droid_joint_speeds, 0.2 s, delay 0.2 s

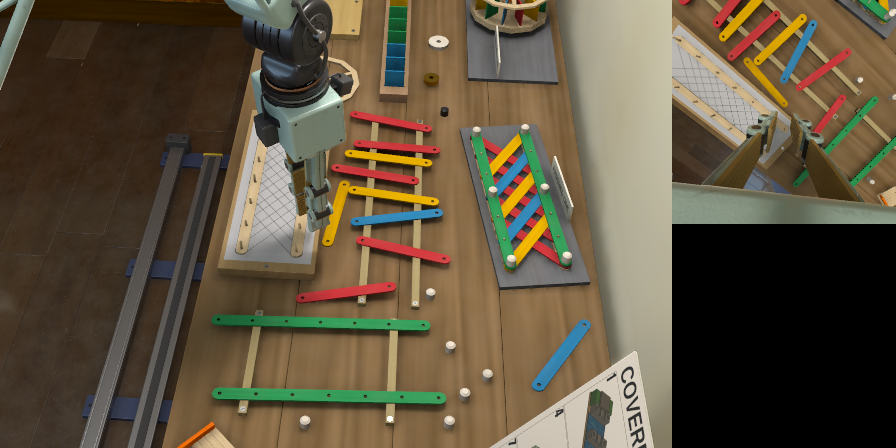R joints -56 37 116 -4 24 26, 436 575 95, 6 4 -100, 55 -83 0, 28. Torso joints 154. Camera 554 -377 1079, -6 68 -73, 100 8 0

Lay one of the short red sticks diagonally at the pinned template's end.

[0.20, -0.02, 0.15, -0.17, -0.11, 0.67, 0.84, 0.000]
